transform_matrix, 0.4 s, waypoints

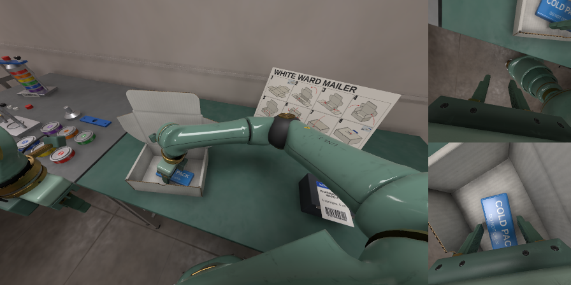R 455 52 31, 16 21 -96, 79 -61 0, 72. L 351 267 151, 1 0 -100, -50 -87 0, 40. Base. Head -16 48. Camera 145 -22 504, 64 -18 -74, -27 -96 0
right matrix: 0.590 0.791 0.160 0.455 0.763 -0.612 0.211 0.052 0.264 -0.002 -0.964 0.031; gripper: 0.072
left matrix: 0.865 -0.501 0.006 0.351 -0.501 -0.865 0.000 0.267 0.005 -0.003 -1.000 0.151; gripper: 0.040
base: 0.000 0.000 0.000
head: -0.278 0.838

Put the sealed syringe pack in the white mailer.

right matrix: 0.595 0.787 0.165 0.443 0.760 -0.617 0.205 0.034 0.263 0.003 -0.965 0.120
left matrix: 0.869 -0.495 0.008 0.350 -0.495 -0.869 -0.004 0.266 0.009 -0.001 -1.000 0.151
head: -0.276 0.838
